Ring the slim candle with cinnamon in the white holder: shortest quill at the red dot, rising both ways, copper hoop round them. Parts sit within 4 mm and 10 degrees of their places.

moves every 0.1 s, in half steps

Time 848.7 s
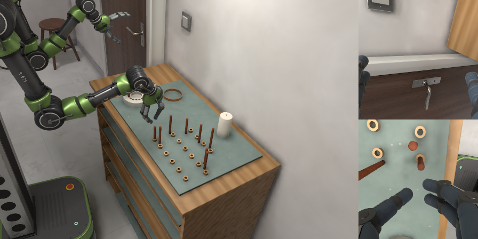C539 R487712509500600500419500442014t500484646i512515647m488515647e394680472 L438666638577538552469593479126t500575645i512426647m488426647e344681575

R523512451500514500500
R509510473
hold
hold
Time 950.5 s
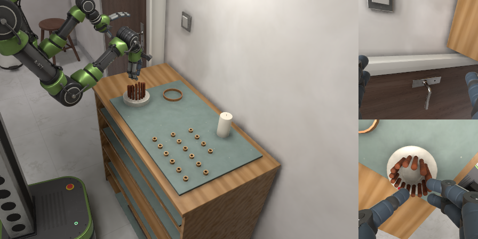C539 R462698574500600500467500406023t500479645i512519646m488519647e402672497 L438666638577538552469593479126t500575645i512426647m488426647e344681575

R595460559
R600478561
R593488556t500496500i500504500m500505500
R570494540t500487500i500513500m500513500
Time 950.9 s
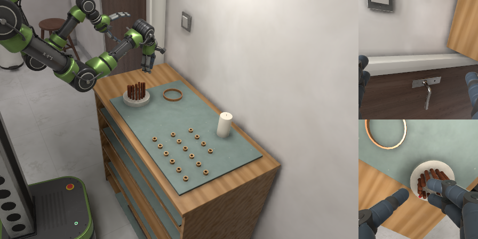C539 R479693585499600499467499406027t500477645i512521647m488521647e415662508 L439666638577538552469593479126t500575645i512426647m488426647e344681575

R542496524t500480500i500521500m500521500
R520498510t500475500i500526500m500526500
Rt500473500i500528500m500528500
Rt500474500i500528500m500528500
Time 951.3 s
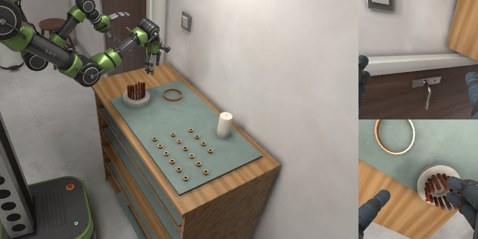C539 R483693588500600500467500406086t500448646i512551647m488551647e418657511 L438666638577538552469593479126t500575645i512426647m488426647e344681575

R501498498t500479500
Rt500487499i500513499m500513499
hold
B501500500
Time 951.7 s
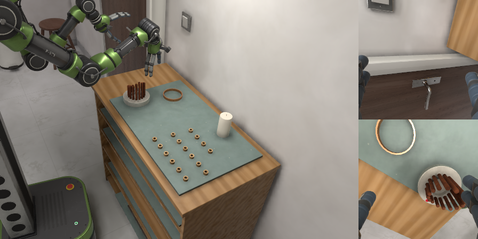C539 R483693588500600500467500406119t500432645i512567647m488567647e419657511 L438666638577538552469593479126t500575645i512426647m488426647e344681575

Rt500499500 B508497500
B520492500
B531488500
B534486500
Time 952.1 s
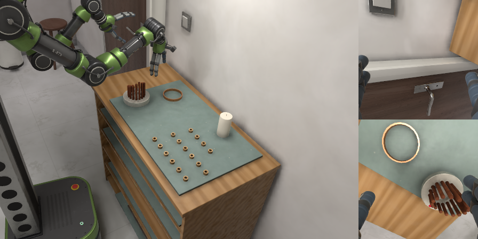C539 R489692588500600500467500406120t500431645i512568647m488568647e427657511 L445665638577537552470593479126t500575645i512426647m488426647e352681575

B529488500
B518493500
hold
hold
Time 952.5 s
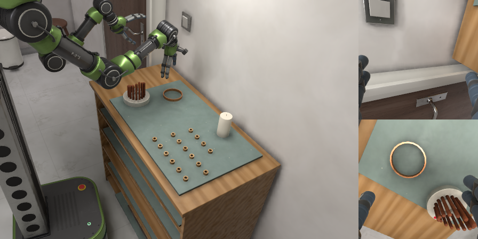C539 R502694588499600500467500406120t500431645i512568647m488568647e436658510 L457666638577538552469593479126t500575645i512426647m488426647e361681574

hold
hold
hold
hold
